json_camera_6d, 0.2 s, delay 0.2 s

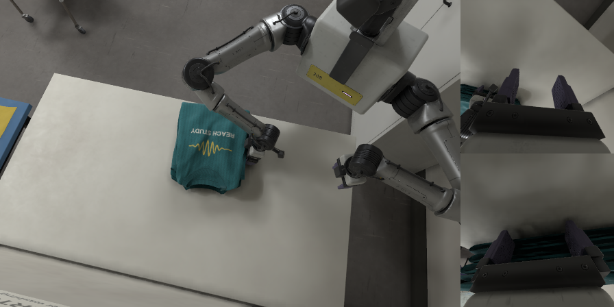R 82 -10 1193, -31 28 91, -14 93 -34, 92. L 381 79 983, -3 34 94, 13 93 -33, 60. Base. Camera 1138, 3 -34 -94
{"right": {"position": [0.082, -0.010, 1.193], "rotation": [0.941, 0.234, 0.246, -0.144, 0.931, -0.335], "gripper": 0.092}, "left": {"position": [0.381, 0.079, 0.983], "rotation": [0.991, -0.110, 0.076, 0.129, 0.935, -0.331], "gripper": 0.060}, "base": [0.000, 0.000, 0.000]}

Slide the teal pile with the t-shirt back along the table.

{"right": {"position": [0.064, -0.013, 1.193], "rotation": [0.940, 0.236, 0.246, -0.145, 0.930, -0.337], "gripper": 0.092}, "left": {"position": [0.381, 0.079, 0.983], "rotation": [0.991, -0.110, 0.076, 0.129, 0.935, -0.331], "gripper": 0.060}, "base": [0.000, 0.000, 0.000]}
